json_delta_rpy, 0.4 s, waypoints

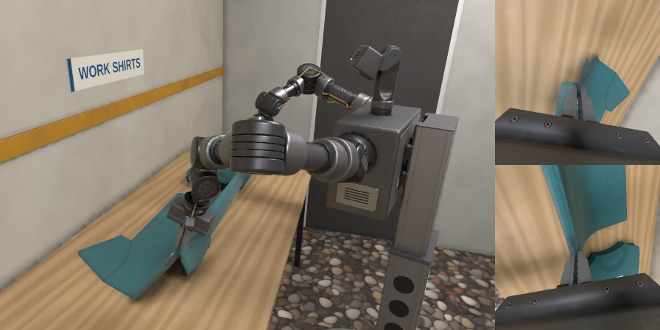R 586 -80 174, 33 10 -94, 90 26 35, 4. L 409 522 176, 32 9 -94, 91 26 33, 5. Base. Camera -197 1205 749, 48 -80 -35, -85 -52 3

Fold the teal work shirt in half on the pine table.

{"right": {"position": {"x": -28.9, "y": -7.9, "z": -28.9}, "rotation": {"roll": 1.0, "pitch": -3.2, "yaw": 0.0}, "grip": 0.01}, "left": {"position": {"x": -29.2, "y": -7.7, "z": -30.4}, "rotation": {"roll": 1.2, "pitch": -3.5, "yaw": -0.1}, "grip": 0.06}}
